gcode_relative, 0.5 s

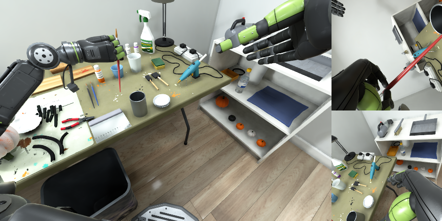R 384 -63 385, 33 71 -62, 79 -57 -23, 96, tips 15 -12 123, 21 106 124, 4 106 125, -13 107 122, -28 104 102. L 569 287 266, 97 -8 -21, 7 99 -7, 0, tips 17 -36 106, 19 -55 107, 6 -44 68, -10 -42 60, -22 -41 54. Camera 99 17 494, 66 13 -74, 20 -98 0

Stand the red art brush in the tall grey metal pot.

T1 G91 G1 X0.2 Y-0.5 Z-0.1
T2 G91 G1 X-0.4 Y-72.2 Z4.4 A2.9 B-6.9 C-5.5 S0.0
